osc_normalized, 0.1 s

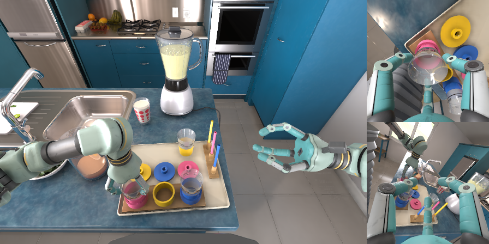R 393 -202 293, 21 98 0, 98 -21 0, 50, tips 0 -33 147, 29 16 146, -29 17 147. L 382 164 110, 0 0 -100, 100 0 0, 68, tips 0 42 147, 37 -21 146, -37 -21 146. Base. Head 0 43. Camera 108 -1 644, 73 0 -68, 0 -100 0

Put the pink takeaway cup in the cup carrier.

[0.000, 0.000, 0.000, 0.000, 0.000, 0.000, 0.29, 0.000, 0.000, 0.000, 0.000, 0.000, 0.000, 0.000, 0.000, 0.000, 0.000, 0.000, 0.000, 0.000, 0.000, 0.000, 0.25, 0.000, 0.013, 0.002, 0.017, -0.010, 0.004, -0.018, -0.003, 0.003, 0.000, 0.000, 0.000, 0.000, 0.000]
